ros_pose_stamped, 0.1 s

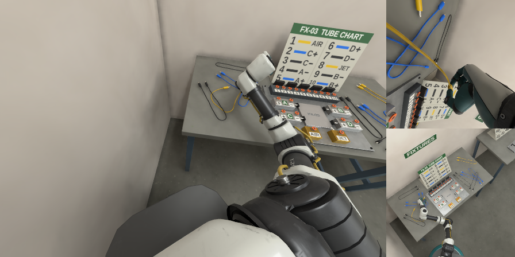R 486 -650 145, -14 -91 -39, 99 -13 -6, 2, tips 18 34 106, 18 57 108, 6 45 62, -10 43 56, -22 41 51. Base. Head -27 48. Camera 142 -41 487, 46 -30 -84, -45 -89 7
pose: {position: {x: 0.4861, y: -0.6501, z: 0.1447}, orientation: {x: 0.614, y: 0.562, z: -0.432, w: 0.347}}
gripper: {position: 0.0024}
thumb: {thumb_x: 0.0180, thumb_y: 0.0340, thumb_z: 0.1063}
index: {index_x: 0.0184, index_y: 0.0575, index_z: 0.1080}
middle: {middle_x: 0.0062, middle_y: 0.0454, middle_z: 0.0623}
ring: {ring_x: -0.0099, ring_y: 0.0427, ring_z: 0.0561}
little: {little_x: -0.0219, little_y: 0.0414, little_z: 0.0506}
base: {forward: 0.0000, left: 0.0000, turn_left: 0.000}
head: {pan: -0.469, tilt: 0.838}

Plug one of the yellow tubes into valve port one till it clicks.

pose: {position: {x: 0.4726, y: -0.6856, z: 0.1435}, orientation: {x: 0.681, y: 0.507, z: -0.415, w: 0.328}}
gripper: {position: 0.0000}
thumb: {thumb_x: 0.0190, thumb_y: 0.0470, thumb_z: 0.1002}
index: {index_x: 0.0204, index_y: 0.0455, index_z: 0.1010}
middle: {middle_x: 0.0062, middle_y: 0.0454, middle_z: 0.0622}
ring: {ring_x: -0.0100, ring_y: 0.0431, ring_z: 0.0561}
little: {little_x: -0.0215, little_y: 0.0415, little_z: 0.0505}
base: {forward: -0.0001, left: 0.0003, turn_left: 0.000}
